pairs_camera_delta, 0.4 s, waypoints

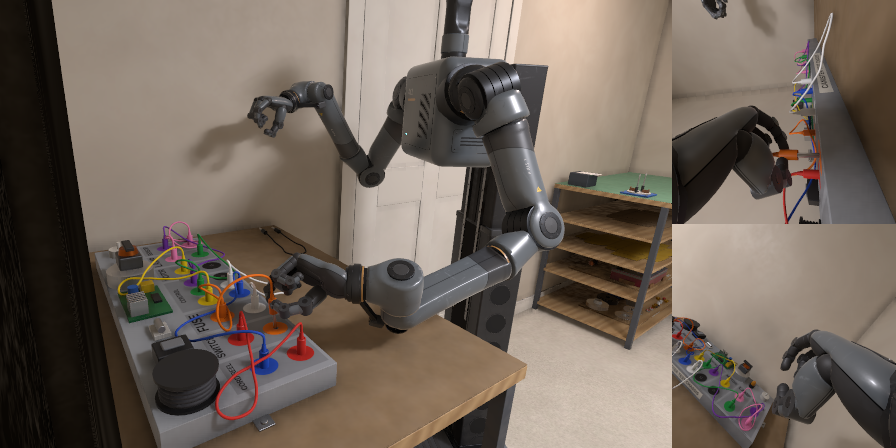R -202 -251 1098, -35 92 -20, -50 -36 -79, 9, tips 17 29 108, 26 64 109, 6 44 75, -13 40 67. L -114 130 675, -85 44 -29, 52 63 -58, 0, tips 15 -34 108, 25 -56 109, 6 -45 63, -14 -43 56. Base. Camera 408, 4 -96 -28

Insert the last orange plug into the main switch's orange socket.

R: position x=+0 y=+0 z=+0 grip=+1 thumb thumb_x=+0 thumb_y=+0 thumb_z=+0 index index_x=+0 index_y=+0 index_z=+1 middle middle_x=+0 middle_y=+0 middle_z=+0 ring ring_x=+0 ring_y=+0 ring_z=+0 | L: position x=+0 y=+10 z=+3 rotation rx=-0.2 ry=-0.1 rz=+0.0 thumb thumb_x=+4 thumb_y=-10 thumb_z=-5 index index_x=-1 index_y=+9 index_z=-6 middle middle_x=+0 middle_y=+0 middle_z=+0 ring ring_x=+0 ring_y=+0 ring_z=+0 | base forward=+0 left=+0 turn_left=+0.0
